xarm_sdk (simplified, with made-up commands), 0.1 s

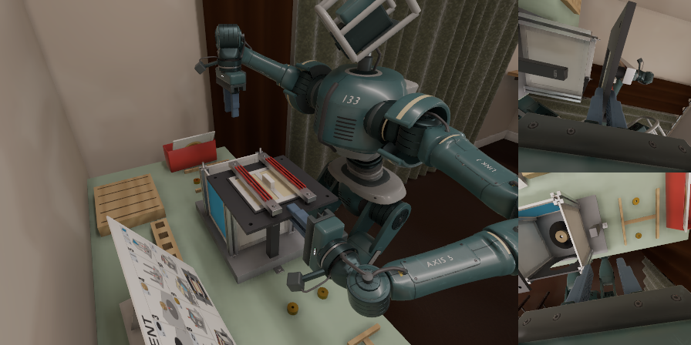R 364 -186 302, 1 -1 -100, 1 -100 1, 40. L 417 239 230, 0 -100 0, 0 0 100, 8. Base. Camera 697 615 626, -40 -74 -54, -88 47 0
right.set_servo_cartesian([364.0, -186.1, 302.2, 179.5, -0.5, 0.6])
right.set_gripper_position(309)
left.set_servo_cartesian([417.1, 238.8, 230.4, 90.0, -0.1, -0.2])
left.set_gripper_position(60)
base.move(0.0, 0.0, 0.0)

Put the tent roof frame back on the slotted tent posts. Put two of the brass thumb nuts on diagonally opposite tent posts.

right.set_servo_cartesian([363.7, -186.0, 301.9, 179.5, -0.5, 0.5])
left.set_servo_cartesian([416.0, 225.2, 232.2, 89.0, 0.0, -0.2])
left.set_gripper_position(0)
base.move(-0.2, 0.0, 0.0)
